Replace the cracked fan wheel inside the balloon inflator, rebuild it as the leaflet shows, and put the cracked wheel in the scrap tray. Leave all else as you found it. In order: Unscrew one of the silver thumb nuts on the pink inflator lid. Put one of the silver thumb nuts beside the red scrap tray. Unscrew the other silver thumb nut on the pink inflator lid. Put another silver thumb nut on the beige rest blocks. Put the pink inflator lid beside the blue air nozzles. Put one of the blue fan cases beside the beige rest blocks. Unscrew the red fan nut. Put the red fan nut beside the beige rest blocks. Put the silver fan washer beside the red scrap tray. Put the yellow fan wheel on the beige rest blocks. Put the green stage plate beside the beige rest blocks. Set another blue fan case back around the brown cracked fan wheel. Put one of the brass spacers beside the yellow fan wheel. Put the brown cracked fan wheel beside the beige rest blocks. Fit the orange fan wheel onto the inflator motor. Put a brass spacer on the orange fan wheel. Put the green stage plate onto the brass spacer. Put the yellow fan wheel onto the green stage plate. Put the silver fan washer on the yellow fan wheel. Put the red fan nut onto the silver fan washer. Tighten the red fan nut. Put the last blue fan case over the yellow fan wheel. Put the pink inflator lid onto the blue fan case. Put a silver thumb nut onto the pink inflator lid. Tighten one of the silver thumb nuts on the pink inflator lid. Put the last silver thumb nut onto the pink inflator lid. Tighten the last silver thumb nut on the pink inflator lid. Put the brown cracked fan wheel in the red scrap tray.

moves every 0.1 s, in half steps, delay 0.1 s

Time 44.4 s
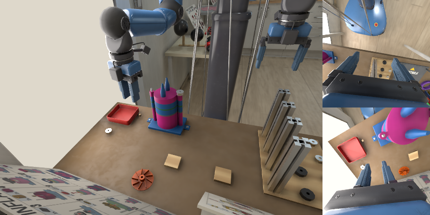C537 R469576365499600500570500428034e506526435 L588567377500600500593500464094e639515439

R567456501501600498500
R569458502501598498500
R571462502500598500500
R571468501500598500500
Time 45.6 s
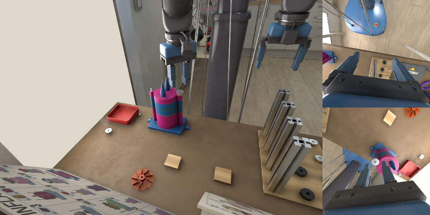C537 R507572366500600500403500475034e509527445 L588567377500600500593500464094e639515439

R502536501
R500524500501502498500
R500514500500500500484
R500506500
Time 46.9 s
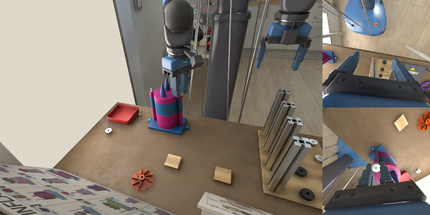C537 R507579366500600500434500425024e509527446 L588567377500600500593500464094e639515439

R502500501501390498500
R502500501500390500500
R502500501500390500500
R504500501501390498500
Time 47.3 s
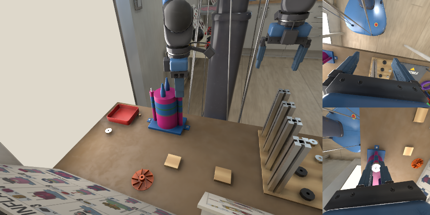C537 R507579366500600500512500401024e509527446 L588567377500600500593500464094e639515439

R503500503501390498500
R503500503500390500500
R501500503500390500500
R501500503500390500500
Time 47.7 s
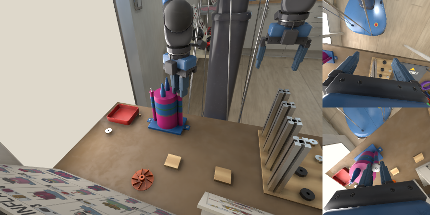C537 R508579366500600500582500443023e509527446 L588567377500600500593500464094e639515439

R501500503500390500500
R501500503500390500500
R501500503500392500500
R501500503500392500500
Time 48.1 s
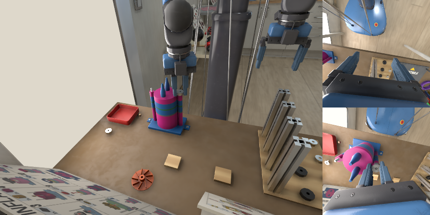C537 R508579366500600500598500522023e509527446 L588567377500600500593500464094e639515439

R501500503500390500500
R501500503500390500500
R501500503500390500500
R501500503500390500500
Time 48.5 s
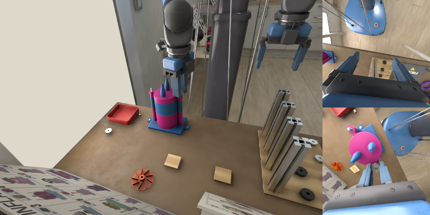C537 R508579366501600500550500587023e509527446 L588567377500600500593500464094e639515439

R501500503500390500500
R501500503500390500500
R501500503500390500500
R501500503500390500500
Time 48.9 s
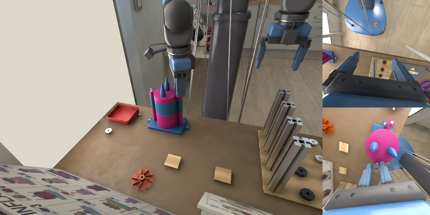C537 R508579366500600500469500595023e509527446 L588567377500600500593500464094e639515439

R501500503500390500500
R501500503500390500500
R501500503500398500514
R501500503500436500509
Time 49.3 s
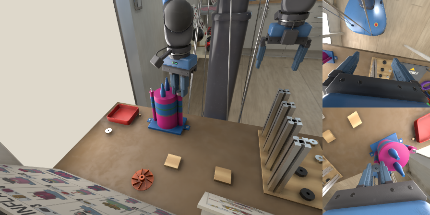C537 R508578366500600500409500541023e509527446 L588567377500600500593500464094e639515439

hold
hold
R500500500500508500500
R498500499500544500500
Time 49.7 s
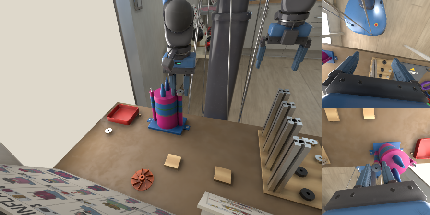C537 R508579366500600500403500524032e509527446 L588567377500600500593500464094e639515439

R498500499500582500500
R500498500500600500500
R500498500500604500500
R500500500500604500500
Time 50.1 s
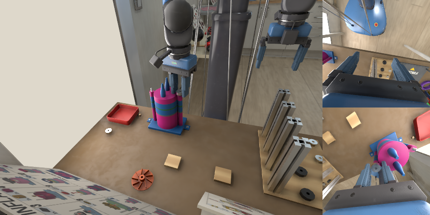C537 R508578366500600500434500576032e510527446 L588567377500600500593500464094e639515439

R500500500500602500500
R500500500500602500500
R500500500500604500500
R500500500502604501500
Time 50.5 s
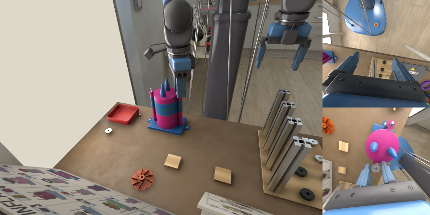C537 R508579366501600500507500600032e510527446 L588567377500600500593500464094e639515439

R500498500502602501500
R500498500500602500500
R500500500500602500500
R500500500500602500500
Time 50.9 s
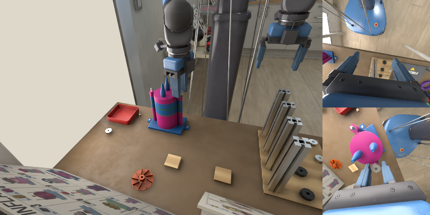C537 R508579366500600500575500566032e509527446 L588567377500600500593500464094e639515439

R500500500500604500500
R500500500500602500500
R500500500500602500500
R500500500500602500500
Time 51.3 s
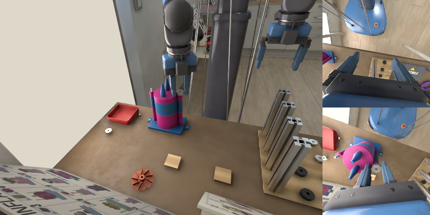C537 R507579366500600500600500493032e509527446 L588567377500600500593500464094e639515439

R500500500500604500500
R500498500500604500500
R500498500500602500500
R500500500500602500500
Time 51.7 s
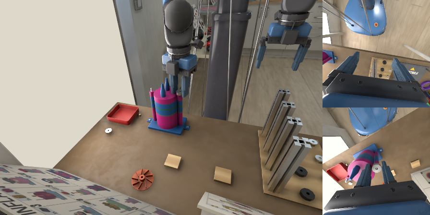C537 R507578366500600500566500425032e509527446 L588567377500600500593500464094e639515439

R500500500500602500500
R500500500500604500500
R502500501500604500500
R502500501500602500500
